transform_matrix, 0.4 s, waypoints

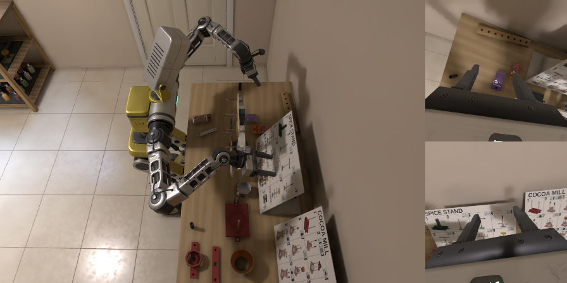R 524 -380 352, 93 0 -36, 5 -99 11, 72. L 514 183 259, 45 1 -89, 9 -100 4, 72. Base. Camera 340 -945 1402, -4 54 -84, 100 1 -4
right matrix: 0.358 0.049 0.932 0.524 0.123 -0.992 0.005 -0.380 0.926 0.113 -0.361 0.352; gripper: 0.072
left matrix: 0.887 0.087 0.453 0.514 0.095 -0.995 0.006 0.183 0.452 0.038 -0.891 0.259; gripper: 0.072
base: 0.000 0.000 0.000

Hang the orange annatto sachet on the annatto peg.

right matrix: 0.359 0.049 0.932 0.524 0.122 -0.992 0.005 -0.380 0.925 0.112 -0.362 0.352
left matrix: 0.985 0.022 0.173 0.550 0.023 -1.000 -0.002 0.086 0.173 0.006 -0.985 0.130
